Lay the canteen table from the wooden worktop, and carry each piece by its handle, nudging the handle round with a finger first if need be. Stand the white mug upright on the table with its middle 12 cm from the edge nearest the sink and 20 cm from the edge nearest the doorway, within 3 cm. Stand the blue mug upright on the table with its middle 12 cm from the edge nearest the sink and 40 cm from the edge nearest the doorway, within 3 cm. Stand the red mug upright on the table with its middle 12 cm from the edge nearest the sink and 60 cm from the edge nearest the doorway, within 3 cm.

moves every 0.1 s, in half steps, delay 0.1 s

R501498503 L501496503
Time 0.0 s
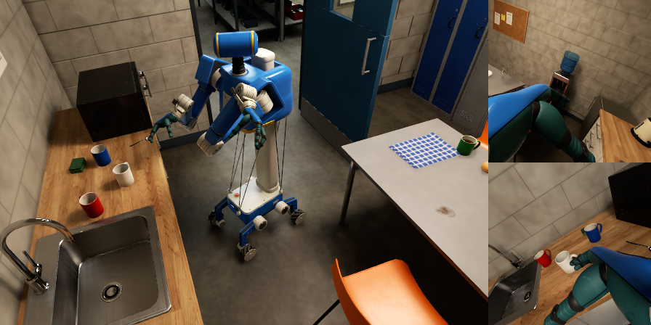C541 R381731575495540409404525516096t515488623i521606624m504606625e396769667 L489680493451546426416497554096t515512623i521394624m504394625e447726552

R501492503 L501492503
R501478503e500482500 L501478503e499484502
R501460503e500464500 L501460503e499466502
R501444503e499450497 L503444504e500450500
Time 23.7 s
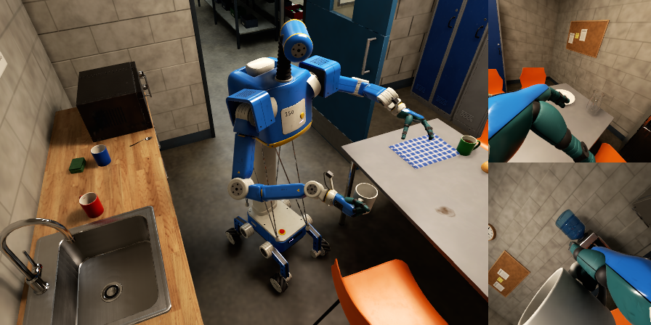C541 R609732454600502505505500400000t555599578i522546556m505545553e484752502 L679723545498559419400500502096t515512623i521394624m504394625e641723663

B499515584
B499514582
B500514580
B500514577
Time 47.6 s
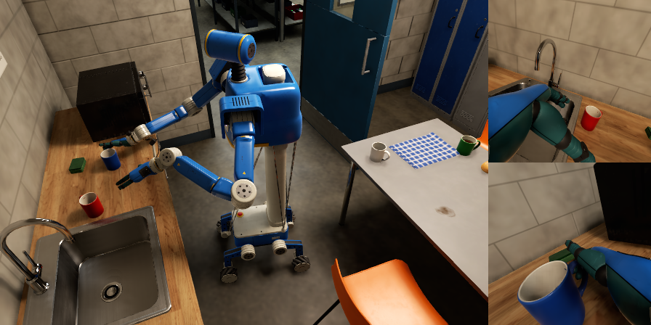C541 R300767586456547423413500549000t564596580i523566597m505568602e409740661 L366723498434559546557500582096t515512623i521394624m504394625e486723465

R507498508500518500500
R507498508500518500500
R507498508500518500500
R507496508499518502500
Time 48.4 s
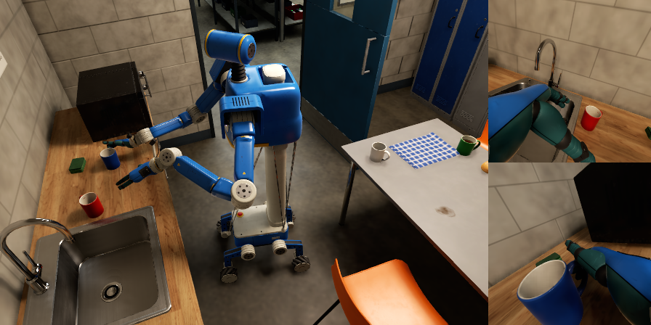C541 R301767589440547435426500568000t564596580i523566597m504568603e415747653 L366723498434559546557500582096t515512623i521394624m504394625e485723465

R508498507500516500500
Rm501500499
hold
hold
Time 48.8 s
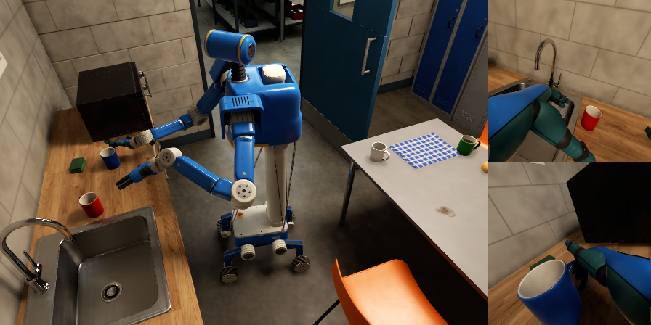C541 R302767590434547442434500575000t564596580i523566597m505568603e417748650 L366723498434559546557500582096t515512623i521394624m504394625e485723465

R504496502497494501500
R508496502497490501500m500501500
R509496505497486501500
R509496505499486502500
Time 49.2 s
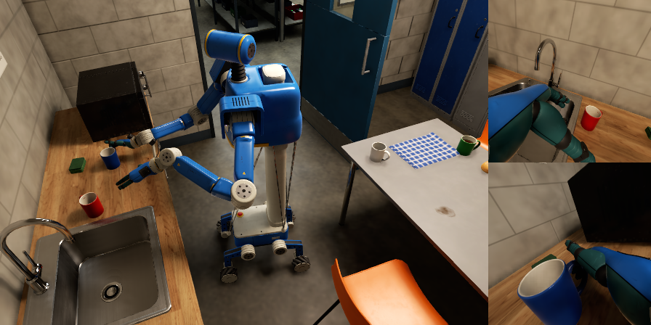C541 R303767590436546438431500572000t564596580i523566597m505569602e417749651 L366723498434559546557500582096t515512623i521394624m504394625e485723465

R507496504499486502500m500499500
R508498502497486501500
R507498504497486501500
R509498505496486503500e495492529
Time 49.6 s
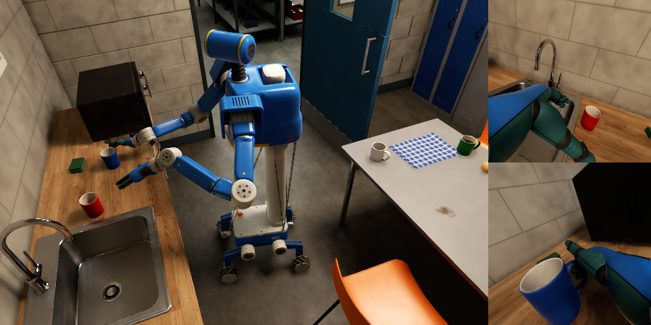C541 R304767590442545432424501565000t564596580i523566597m505568602e417748656 L366723498434559546557500582096t515512623i521394624m504394625e485723465

R509496505498486504500m499500500e494490528
R509496505497486501500e495490527
R507498504497486501500
R507498504497486501500
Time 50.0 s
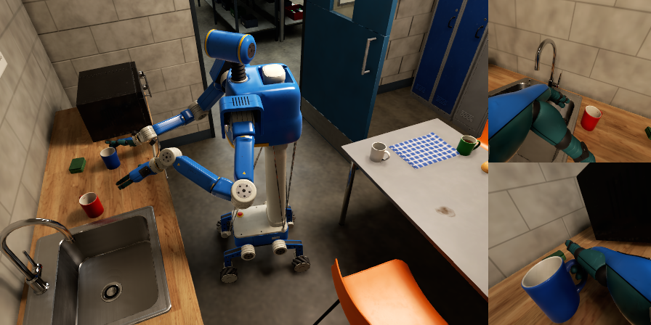C541 R306767590448544426418500558000t564596580i523566597m504568602e417747661 L366723498434559546557500582096t515512623i521394624m504394625e485723465

R508498502499484502500
R508496502499484502500
R507496504499486502500
R507496504497488501500m501500500
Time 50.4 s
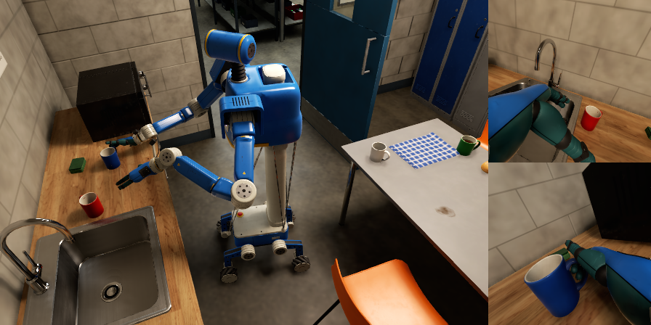C541 R307767590455543421413500549000t564596580i523566597m504568602e416745666 L366723498434559546557500582096t515512623i521394624m504394625e485723465

hold
R503496504500496500500
hold
hold
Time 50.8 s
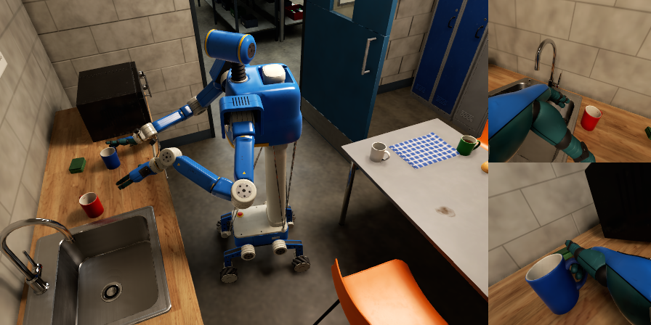C541 R308767590459542419411500545000t564596580i523566597m505568602e415743668 L366723498434559546557500582096t515512623i521394624m504394625e485723465

R502498501
hold
Ri500492490m500491489
R502498501
R498498499i500493490m500491489
R498500499i500494490m500493489
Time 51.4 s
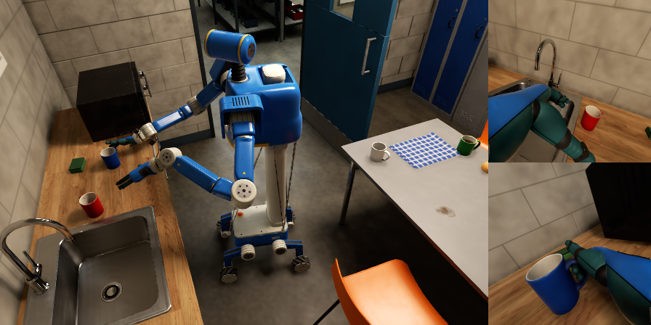C541 R307767590459542419411500545000t564596580i523560589m505561594e415743668 L366723498434559546557500582096t515512623i521394624m504394625e485723465

R496500498i500494490m500493488
R497500501i500494489m500493488
R496498500i500494489m500502503
R497498501i500499499m499500500
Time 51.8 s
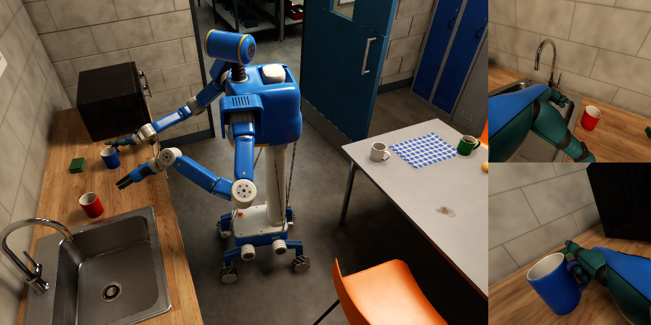C541 R306768589459542419411500545000t564596580i523552577m505553580e414743667 L366723498434559546557500582096t515512623i521394624m504394625e485723465

R496498498t499500500i500500499m500500499
R497500501t498501499i500500499m500499499
R496498500t498501499i500500499m500499498
R496498500t496502499i500500499m500499498
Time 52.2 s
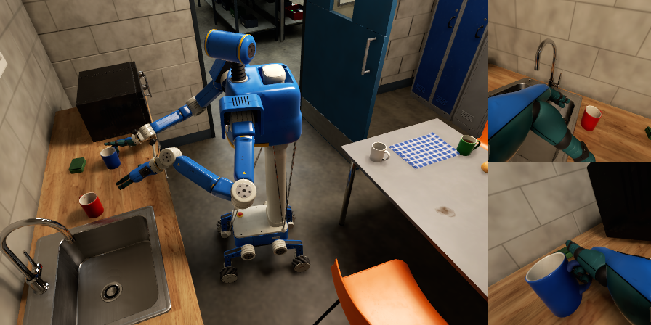C541 R306768588459542419411500545000t564596580i523550573m505553580e414743666 L366723498434559546557500582096t515512623i521394624m504394625e485723465

R496498500t495502499i500500499m500500498
R497500501t495502499i500500498m500499498
R496500498t495502499m500499498
R496500498i500500498
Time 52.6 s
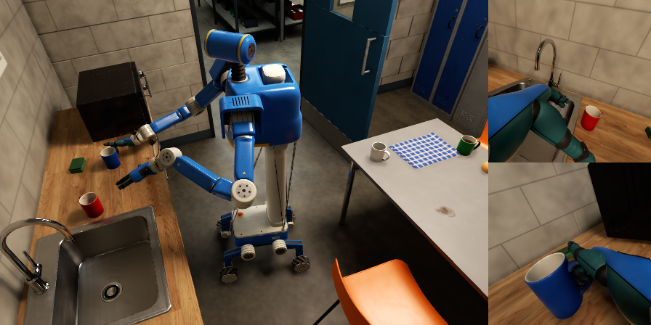C541 R304768588459542419411500545000t558599578i523550571m505552578e413742665 L366723498434559546557500582096t515512623i521394624m504394625e485723465

R496498498t497501500m500500498
R497500501i500500498m500500498
R496500500
R496500500m500500498
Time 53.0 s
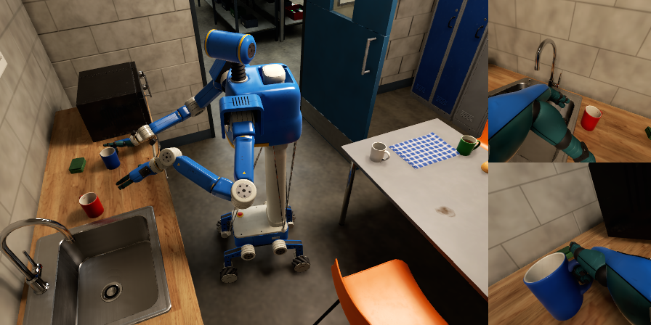C541 R303769588459542419411500545000t555600578i523550569m505551576e412742664 L366723498434559546557500582096t515512623i521394624m504394625e485723465

R496498500i500500499
R496500500i500500498m500500498
R496500498
R496500498m500500498
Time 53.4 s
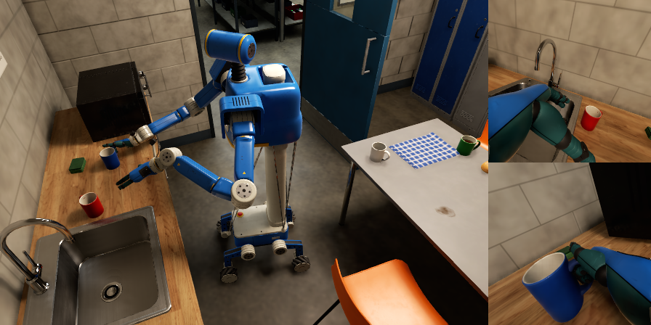C541 R302769587459542419411500545000t554600578i523550567m505551574e412742663 L366723498434559546557500582096t515512623i521394624m504394625e485723465

R496500498i500500499
Ri500500499m500500498
Ri500500499
hold
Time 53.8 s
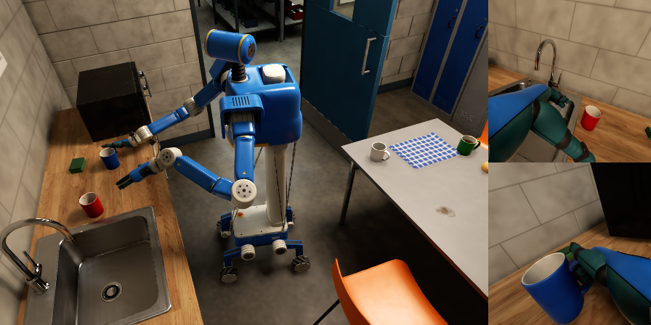C541 R301769587459542419411500545000t554600578i523550565m505551571e411741662 L367723498434559546557500582096t515512623i521394624m504394625e485723465

Rm500500499
Ri500500499m500500498
hold
Ri500500498m500500498
Ri500500499
Rt499500499i500500499m500500498
Ri500500499
hold
R501494503495500502500m500500498
R501488503488500505500t501500500i500500499
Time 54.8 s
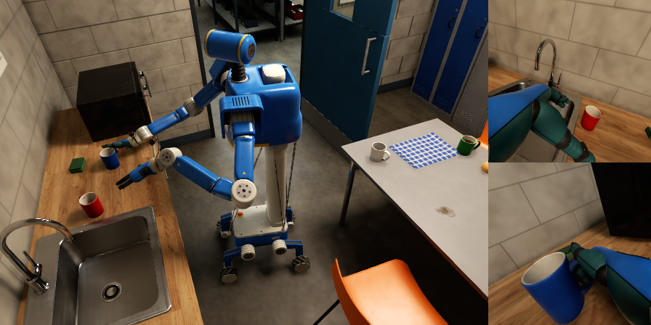C541 R301770587459542419411500545000t553600577i523549563m505550568e411741662 L366723498434559546557500582096t515512623i521394624m504394625e485723465

R501482503484500509500
R502476501480500512500i500500499m500500498
R504474502477500513500
R504476502475500512500i500500499
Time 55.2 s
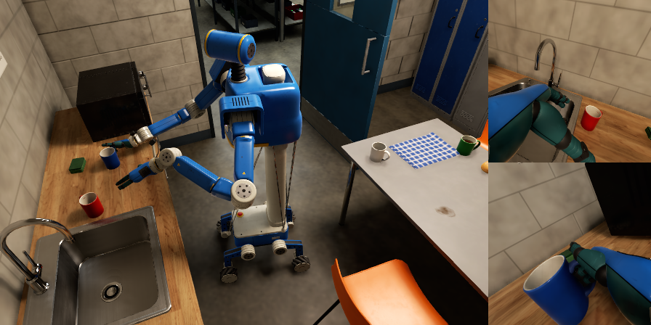C541 R301767586458533416411500545000t554600577i523549562m505550566e413744660 L366723498434559546557500582096t515512623i521394624m504394625e485723465

R501470503475500512500m500500498
R500460504477502513500
R502444505480502512500m501500500
R502426508484500509500m500500499
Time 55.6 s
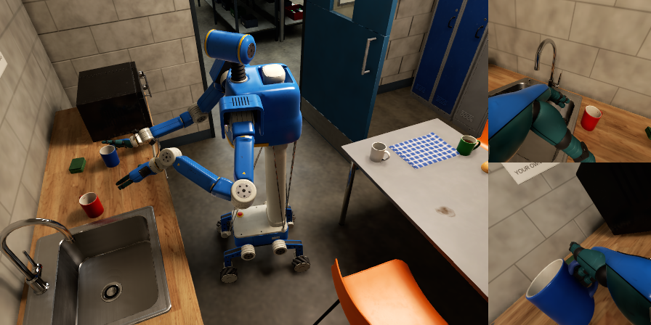C541 R301762586456516412411500545000t554600577i522548562m505549564e417748655 L366723498434559546557500582096t515512623i521394624m504394625e485723465

R503406511487500507500
R505392516491500504500e483478543
R521394525492502502500i500501499m500501499e493482555
R542406539494502503500m500501498e513494564
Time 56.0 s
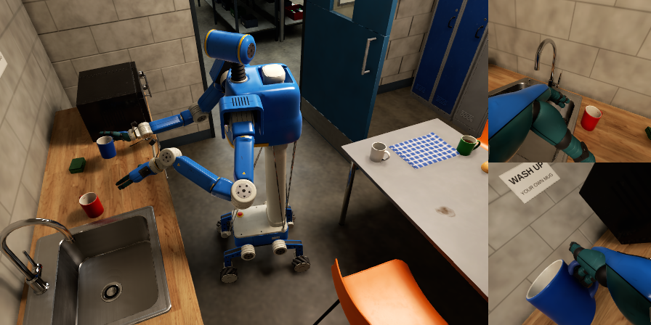C541 R301746588455506411411500545000t554600577i522548562m505549564e417748659 L366723498434559546557500582096t515512623i521394624m504394625e485723465

R570438552496504503500i501501497m500501497e542516564
R587462561496506503500m500501497e565530561
R592484561497506501500m500501497
R586492556497506501500i500501497m500501496
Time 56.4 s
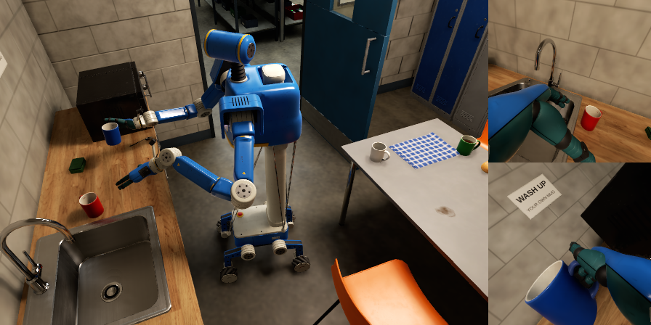C541 R312732597452503412412500548000t554600577i523548560m505548562e424749672 L366723498434559546557500582096t515512623i521394624m504394625e486723465

R576494548499506502500
R562496541i500501497
R545496529499502502500i500501497m500501496
R523496517
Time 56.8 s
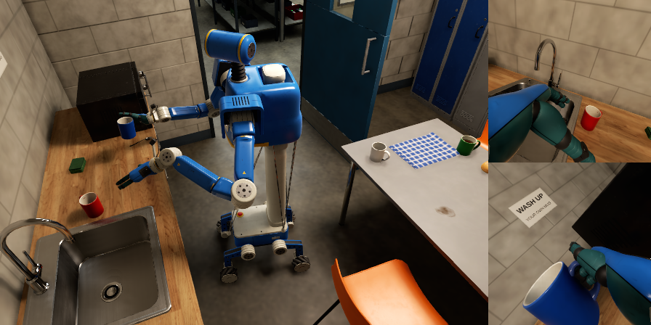C541 R327732606449502414414500551000t554600577i523547558m505547559e438755679 L366723498434559546557500582096t515512623i521394624m504394625e486723465

hold
Rm500501497
Rm500501497
Rm500501497
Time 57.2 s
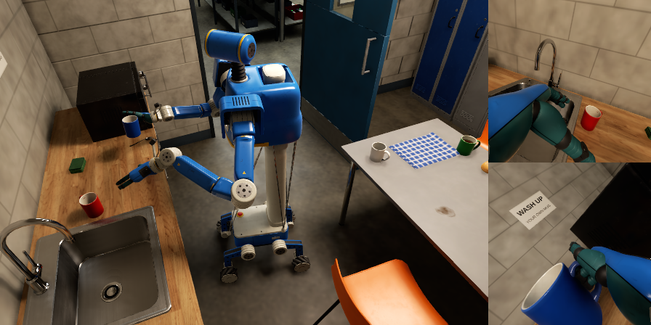C541 R329732608448501414414500552000t554600577i522546556m505546557e441756681 L366723498434559546557500582096t515512623i521394624m504394625e485723465

Rm500502497
R504496500i501502499m500502497
hold
hold
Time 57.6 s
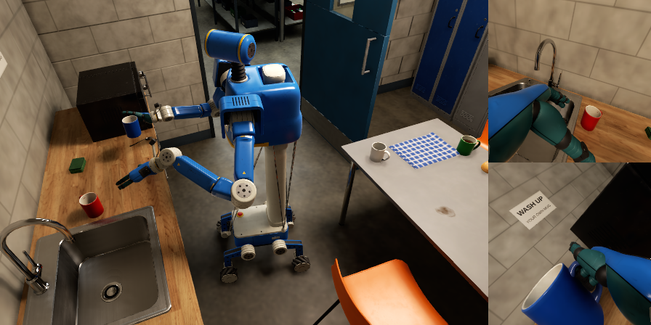C541 R329732608448501414414500552000t554600577i522546556m505545554e441756680 L366723498434559546557500582096t515512623i521394624m504394625e485723465

Rm500502498
R504496502499502497500t503499501
Rt505498502
Rt507497502 B500500499
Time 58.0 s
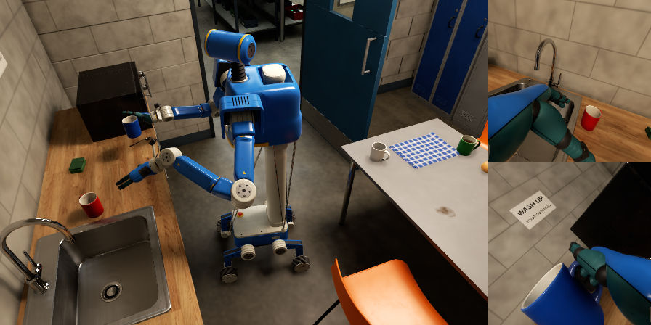C541 R329732608448501415415500552000t555600578i523546556m505545553e441756680 L366723498434559546557500582096t515512623i521394624m504394625e485723465

Rt507497501 B499502494
Rt505498501 B497505486
B495509476
B494512466
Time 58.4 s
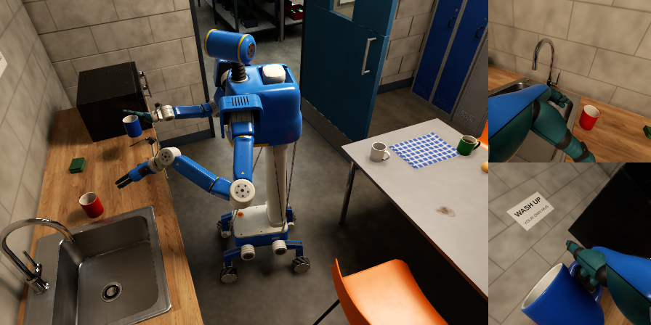C541 R330732610446501416416501554000t564596580i523546556m505545553e443756680 L365723500435559547559500581096t515512623i521394624m504394625e484723464

B492515456
B490519447
B489522439
B488524431
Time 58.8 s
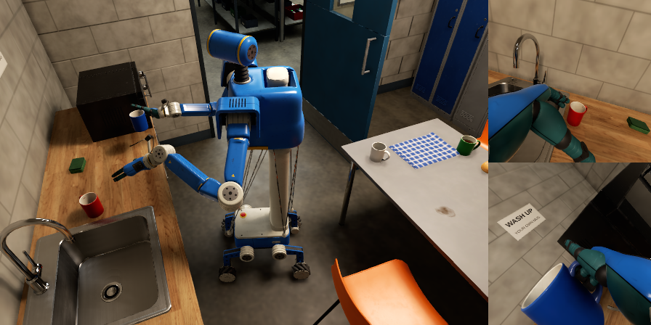C541 R336732622438501422422501562000t565595580i523546556m505545553e458756680 L359723509440559554566500575096t515512623i521394624m504394625e472723461

B487526426
B486528422
B486529418
B486529417
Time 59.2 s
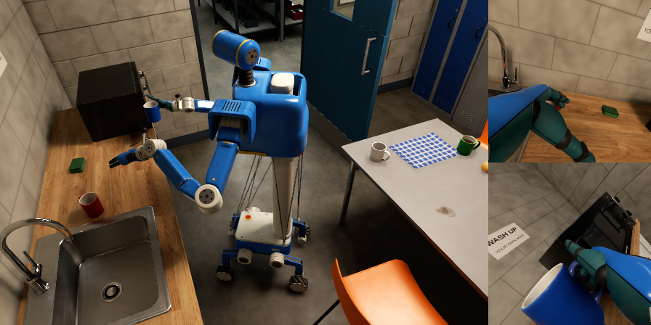C541 R353732647421501438438501579000t565595580i523546556m505545553e483756676 L350723532454559566582500557096t515512623i521394624m504394625e450723459

B486529417
B485530417
B486529419
B487528423
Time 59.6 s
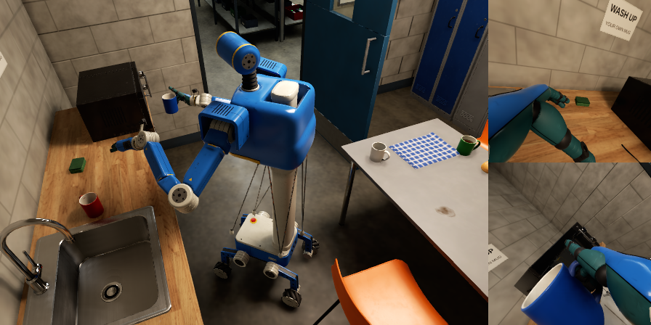C541 R377732669409502459459501591000t565595580i523546556m505545553e510756666 L346723557471559575593500536096t515512623i521394624m504394625e426723462

B488526427
B488523434
R502498501500500500500 B489520441
B491518449
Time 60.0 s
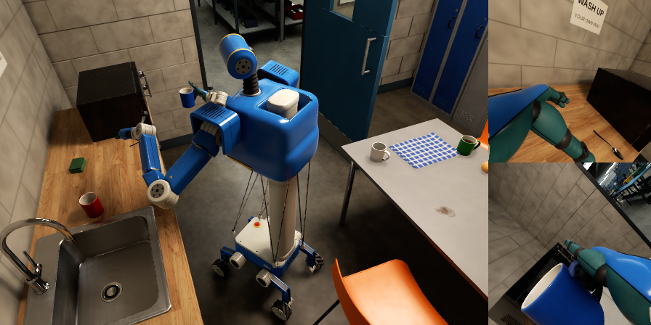C541 R401732681402502479479501598000t565595580i523546556m505545553e530756651 L347723579488559580599500516096t515512623i521394624m504394625e405723470

B492515457
B494511467
B496507478
B498504489
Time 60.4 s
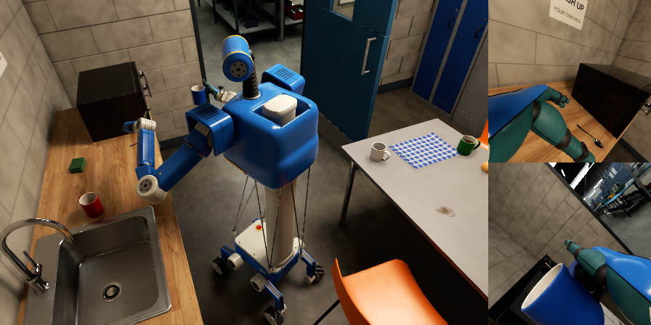C541 R417732687400502491491500600000t565595580i523546556m505545553e541756640 L350723592498559581600500503096t515512623i521394624m504394625e394723477

B499501495
B500499494
B501499488
B502498481
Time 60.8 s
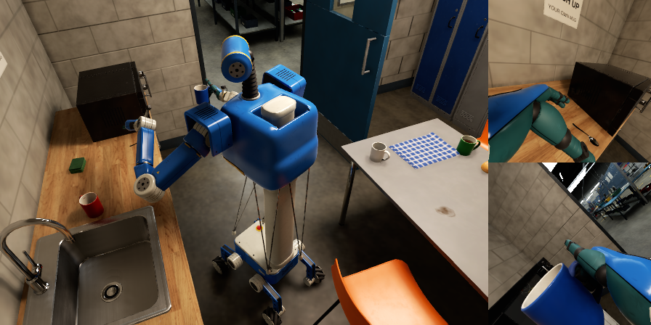C541 R420732689400502494494500600000t565595580i523546556m505545553e544756638 L351723595500559581600500500096t515512623i521394624m504394625e392723479

B503497475
B503496469
B504496463
B504495456
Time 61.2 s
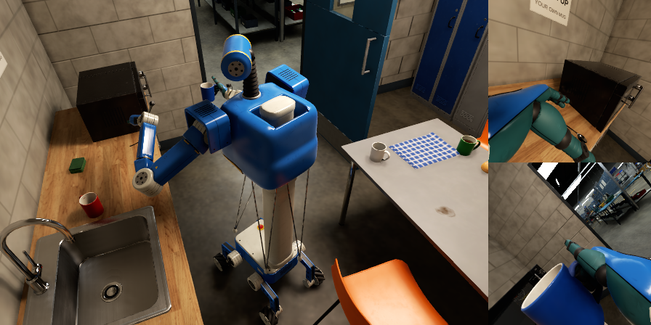C541 R431732696400502501501500600000t565595580i523546556m505545553e550756637 L355723608506559581600500493096t515512623i521394624m504394625e388723489

B505495451
B505494445
B506493441
B506492436
